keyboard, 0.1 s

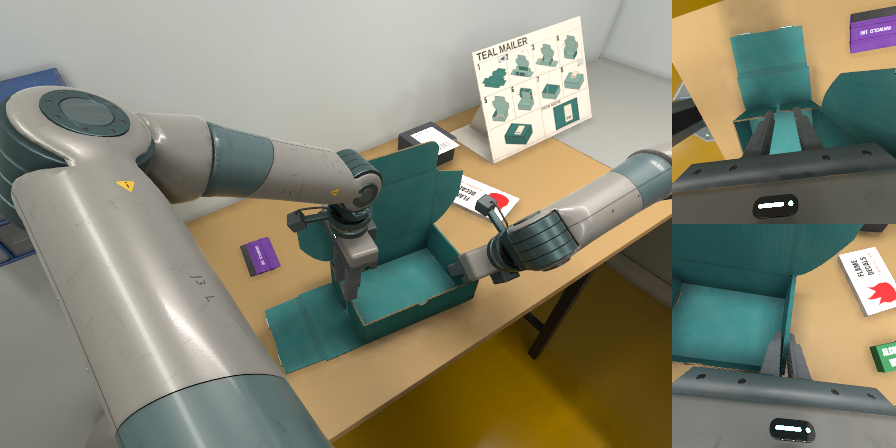R 211 649 505, -21 85 49, 92 1 39, 11. L -19 614 449, -7 100 2, -38 -5 92, 36. Base. Camera 692, -4 71 71, 100 6 0

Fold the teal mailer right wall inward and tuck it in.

R> x2 L> r6 x1
